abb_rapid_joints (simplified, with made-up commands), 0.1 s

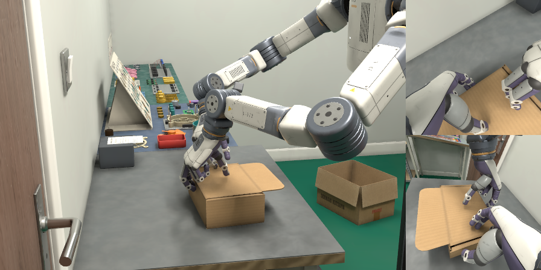R joints 47 41 -70 92 90 -50 -17, 472 -82 96, -33 19 -93, 52 85 -1, 52, tips 15 14 125, 24 80 125, 6 81 126, -10 41 66, -21 39 60. L joints 46 24 -66 91 42 -73 65, 521 25 83, -34 -24 -91, -94 0 35, 78, tips 15 -1 125, 24 -94 126, 6 -93 126, -10 -40 66, -21 -39 60. Torso joints 810. Base. Camera 644 1303 582, -8 -95 -28, -100 9 -2
T_ROB_R: MoveAbsJ [46.9,41.3,-70.3,92.2,90.2,-50.2,-16.9], v10, fine, tool0;
T_ROB_R: g_MoveTo 52.2;
T_ROB_R: Set_thumb [14.6,13.5,124.6];
T_ROB_R: Set_index [24.0,80.4,125.2];
T_ROB_R: Set_middle [6.1,81.0,125.6];
T_ROB_R: Set_ring [-9.6,40.7,65.7];
T_ROB_R: Set_little [-21.3,39.3,59.6];
T_ROB_L: MoveAbsJ [45.8,24.5,-66.5,91.1,41.8,-73.3,65.2], v10, fine, tool0;
T_ROB_L: g_MoveTo 77.8;
T_ROB_L: Set_thumb [15.1,-0.6,124.6];
T_ROB_L: Set_index [23.7,-93.5,125.9];
T_ROB_L: Set_middle [5.9,-93.2,125.5];
T_ROB_L: Set_ring [-9.7,-40.0,66.1];
T_ROB_L: Set_little [-21.5,-39.3,59.8];
Set_torso [809.7];
Set_base [0.0,0.0,0.0];

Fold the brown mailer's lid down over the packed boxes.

T_ROB_R: MoveAbsJ [48.1,42.8,-70.7,96.3,89.6,-52.7,-22.3], v200, fine, tool0;
T_ROB_R: g_MoveTo 57.2;
T_ROB_R: Set_thumb [14.6,12.5,124.6];
T_ROB_R: Set_index [24.0,80.8,125.3];
T_ROB_R: Set_middle [4.4,88.3,128.3];
T_ROB_R: Set_ring [-9.6,40.8,65.7];
T_ROB_R: Set_little [-20.9,39.4,59.9];
T_ROB_L: MoveAbsJ [42.8,26.2,-67.8,95.8,32.8,-69.6,69.3], v200, fine, tool0;
T_ROB_L: Set_thumb [15.1,-0.4,124.5];
T_ROB_L: Set_index [23.7,-92.7,125.9];
T_ROB_L: Set_middle [5.9,-93.3,125.5];
T_ROB_L: Set_ring [-9.7,-40.2,66.1];
T_ROB_L: Set_little [-21.1,-39.4,60.0];
